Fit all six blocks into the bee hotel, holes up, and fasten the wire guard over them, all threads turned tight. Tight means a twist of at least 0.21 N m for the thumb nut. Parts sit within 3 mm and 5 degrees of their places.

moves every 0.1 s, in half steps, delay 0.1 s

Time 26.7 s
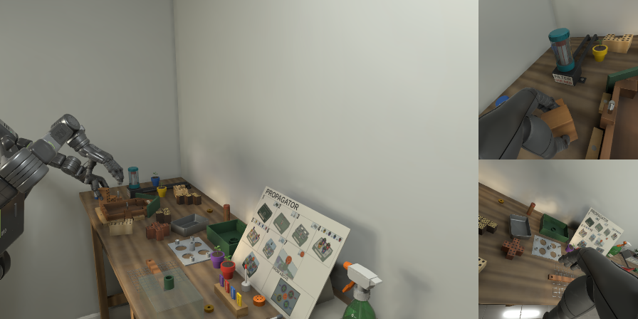C514 R379608598500600500600500509096t515488623i521606624m504606625r487607622l472604602e354576518 L334667724536593491474500403023t515474624i524436626m506436625r490458556l478458551e236595703

L501498498500500500500
hold
hold
hold
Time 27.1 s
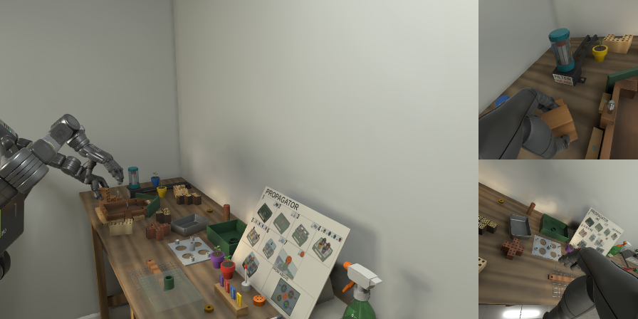C514 R379608598500600500600500509096t515488623i521606624m504606625r487607622l472604602e354576518 L334667724536593491474500403025t515475625i524436626m506435626r490457556l478458551e236595703

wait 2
Lt501487497i499508498m500506498r500499500
Lt500498500i500501500m500501500r500499500
L501496498t500501500i500499500m500499500r500501500
Lt500501500i500498500m500498500r500501500
L501498498500498500500t500501500i500498500m500498500
Lt500502500i500498500m500498500
Lt500506500i500491500m500493500r500501502l500501502
Li500491499m500491499r500501506l500501503
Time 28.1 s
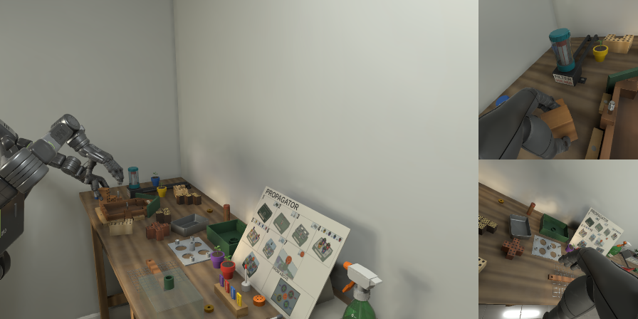C514 R379608598500600500600500509096t515488623i521606624m504606625r487607622l472604602e354576518 L334667724536593491475500403029t514477625i524433626m506433626r490458556l478458551e236595703

Ll501502506
Lt501501500m500497500l500501504
Lr500500502l500500503
Lr500500502l500500502
